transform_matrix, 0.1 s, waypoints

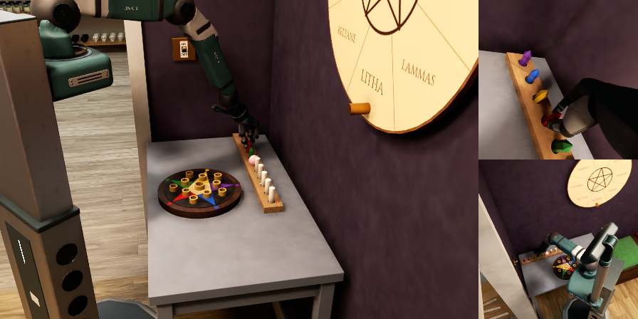R 673 -121 56, -4 -3 -100, 99 -17 -4, 3, tips 15 34 124, 16 59 126, 7 44 64. Base. Camera -519 -1061 782, 68 57 -46, 64 -77 1
matrix: 0.165 0.985 -0.043 0.673 0.986 -0.166 -0.028 -0.121 -0.035 -0.037 -0.999 0.056; gripper: 0.003; thumb: 0.015 0.034 0.124; index: 0.016 0.059 0.126; middle: 0.007 0.044 0.064
base: 0.000 0.000 0.000

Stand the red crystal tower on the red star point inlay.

matrix: 0.167 0.985 -0.040 0.665 0.985 -0.168 -0.031 -0.122 -0.037 -0.035 -0.999 0.090; gripper: 0.000; thumb: 0.016 0.050 0.118; index: 0.018 0.043 0.120
